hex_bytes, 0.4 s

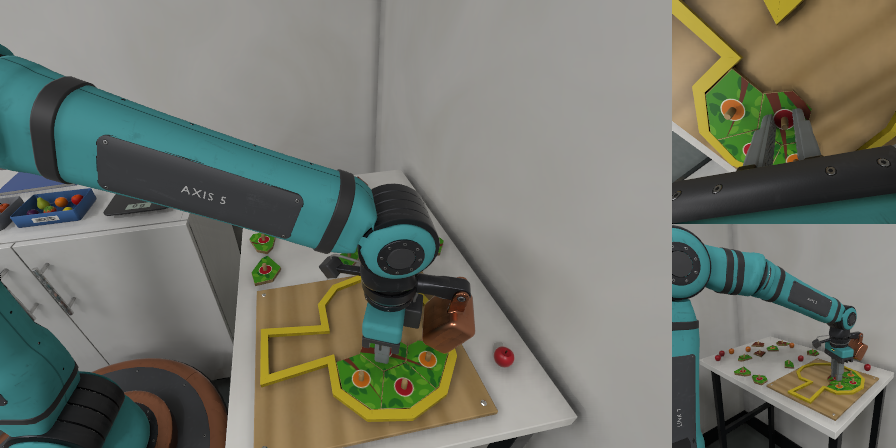R 55 454 289, 0 100 0, 26 0 97, 22. Base. Camera 483, -2 60 80, 100 4 0

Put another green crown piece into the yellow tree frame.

816828775800800800CD8800800800
